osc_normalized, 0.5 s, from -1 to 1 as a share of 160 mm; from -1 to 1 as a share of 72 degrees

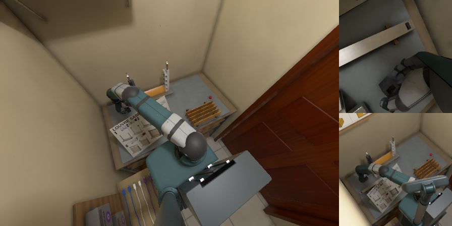R 663 205 848, 21 -56 -80, -16 79 -59, 51, tips 15 14 124, 24 80 125, 7 80 126. Base. Camera -1 140 1695, 45 -25 -86, -49 -87 0

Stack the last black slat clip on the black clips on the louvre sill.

[0.028, -0.006, -0.104, 0.002, 0.001, -0.005, 0.32, -0.001, 0.078, 0.000, 0.000, -0.076, 0.000, 0.000, -0.076, 0.000, 0.000, 0.000, 0.000]
